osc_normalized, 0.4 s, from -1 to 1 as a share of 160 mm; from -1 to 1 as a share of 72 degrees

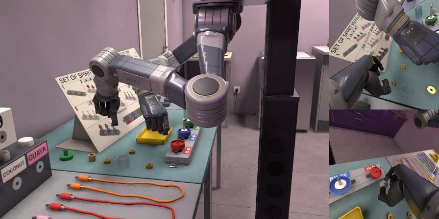R 260 192 75, -8 -6 -99, -62 78 0, 9, tips 18 30 107, 18 63 108, 6 45 63, -10 43 56, -22 42 51. L 393 271 132, 0 0 -100, -50 87 0, 17, tips 17 -24 107, 17 -69 108, 6 -43 74, -10 -40 66, -22 -39 60. Base. Camera -16 1117 447, 26 -92 -28, -96 -26 -4

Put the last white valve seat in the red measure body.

[-0.265, 0.067, 0.186, -0.003, 0.005, -0.083, 1.00, 0.000, 0.000, 0.000, 0.000, 0.000, 0.000, 0.000, 0.000, 0.000, 0.000, 0.000, 0.000, 0.000, 0.000, 0.000, 0.000, 0.000, 0.000, 0.000, 0.000, 0.000, 0.65, 0.000, 0.000, 0.000, 0.000, 0.000, 0.000, 0.000, 0.000, 0.000, 0.000, 0.000, 0.000, 0.000, 0.000, 0.000, 0.000, 0.000, 0.000]
